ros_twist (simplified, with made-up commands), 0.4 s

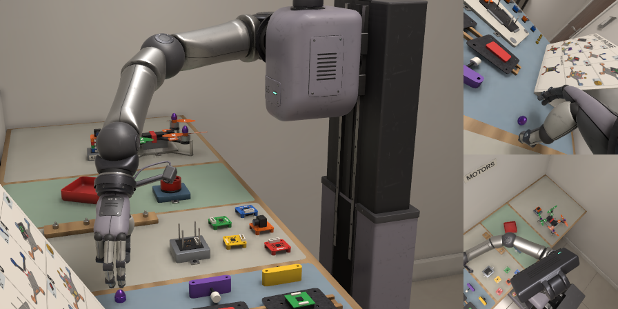R 481 275 58, 0 0 -100, 33 95 0, 63, tips 13 2 104, 20 77 105, 5 77 105, -8 34 55. Base. Camera 571 1147 523, -28 -91 -31, -95 30 -1

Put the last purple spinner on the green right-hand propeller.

twist: {linear: {x: -0.002, y: 0.001, z: -0.007}, angular: {x: 0.00, y: 0.00, z: 0.00}}
gripper: {position: 0.063}
thumb: {thumb_x: 0.000, thumb_y: 0.000, thumb_z: 0.000}
index: {index_x: 0.000, index_y: 0.000, index_z: 0.000}
middle: {middle_x: 0.000, middle_y: 0.000, middle_z: 0.000}
ring: {ring_x: 0.000, ring_y: 0.000, ring_z: 0.000}
cmd_vel: {linear: {x: 0.000, y: 0.000}, angular: {z: 0.000}}
